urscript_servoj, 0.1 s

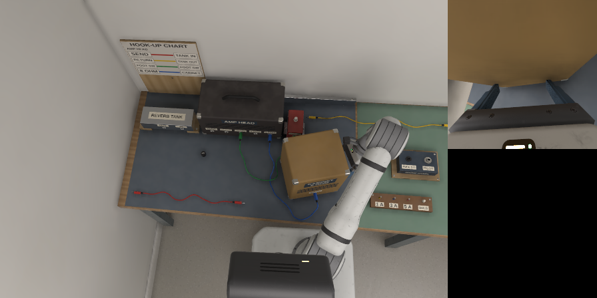R joints 27 57 101 21 59 39, 455 -124 65, -36 52 -78, 93 21 -29, 100. Torso joints 596. Base. Camera -47 175 1609, 34 11 -93, 7 -99 -10
servoj([0.4631, 1.0005, 1.7578, 0.3583, 1.0282, 0.6892])
rq_move(23)
set_torso([0.596])
set_base([0.000, 0.000, 0.0000])

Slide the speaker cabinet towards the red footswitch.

servoj([0.4391, 0.9962, 1.7976, 0.3946, 1.0180, 0.6745])
